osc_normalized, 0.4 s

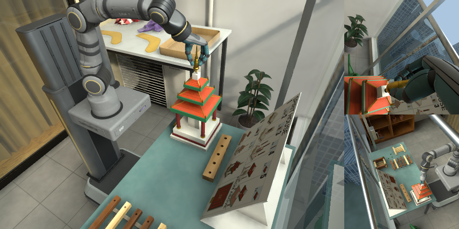R 471 117 341, -2 0 -100, 70 71 -1, 12, tips 13 25 104, 18 51 105, 4 49 105. Camera 784 -498 708, -44 62 -66, 85 52 -8

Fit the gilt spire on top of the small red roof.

[-0.002, 0.003, -0.065, 0.000, 0.000, 0.000, 1.00, 0.000, 0.000, 0.000, 0.000, 0.000, 0.000, 0.000, 0.000, 0.000]
